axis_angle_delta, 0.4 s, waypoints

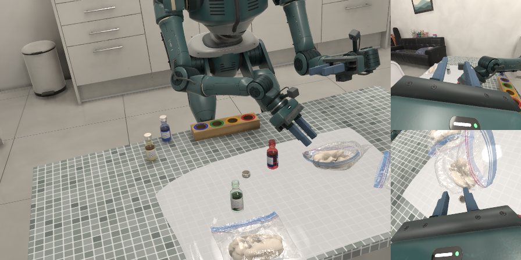R 590 84 58, 51 53 -68, 72 -69 0, 35. L 559 125 250, 39 -92 12, -88 -40 -26, 39. Base. Camera 1654 -372 745, -87 10 -48, 18 98 -11

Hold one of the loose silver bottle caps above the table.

right position: -0.1 -1.8 -0.1
left position: 0.0 0.0 0.0
base: 0.0 0.0 0.0
